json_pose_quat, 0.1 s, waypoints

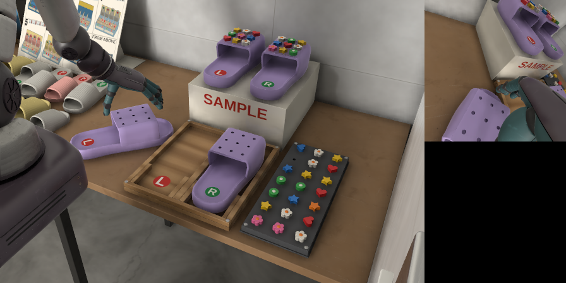R 492 93 84, 5 6 -100, 78 -63 0, 96, tips 15 -17 121, 21 107 124, 4 112 122, -13 112 119, -28 107 100. Base. Camera -233 -516 656, 71 37 -59, 46 -89 0
{"arm": {"position": [0.492, 0.093, 0.084], "rotation": [0.015, -0.902, -0.430, -0.035], "gripper": 0.096, "thumb": [0.015, -0.017, 0.121], "index": [0.021, 0.107, 0.124], "middle": [0.004, 0.112, 0.122], "ring": [-0.013, 0.112, 0.119], "little": [-0.028, 0.107, 0.100]}, "base": [0.000, 0.000, 0.000]}

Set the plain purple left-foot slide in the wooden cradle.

{"arm": {"position": [0.493, 0.093, 0.062], "rotation": [0.015, -0.901, -0.432, -0.036], "thumb": [0.016, -0.017, 0.120], "index": [0.021, 0.111, 0.121], "middle": [0.004, 0.111, 0.122], "little": [-0.029, 0.109, 0.098]}}
